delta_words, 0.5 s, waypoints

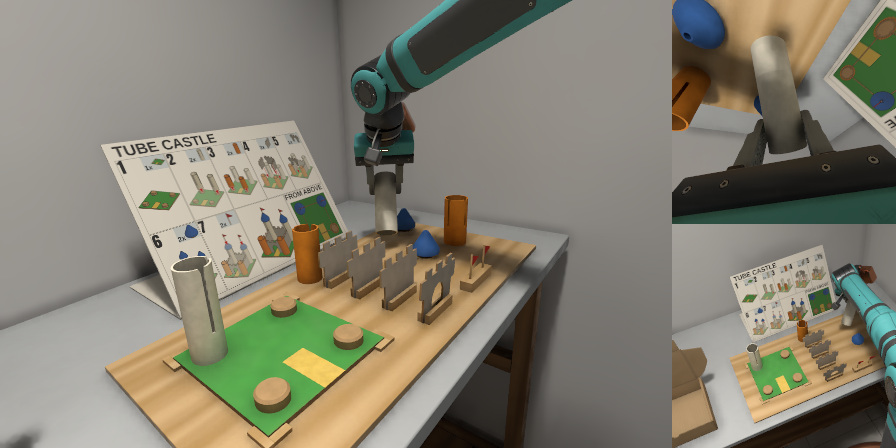R 91 189 784, 5 91 42, -99 1 11, 44. Camera 313, -2 32 95, 100 7 0

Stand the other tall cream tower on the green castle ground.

R up 5 tipaway 28 tipright 3 close 2
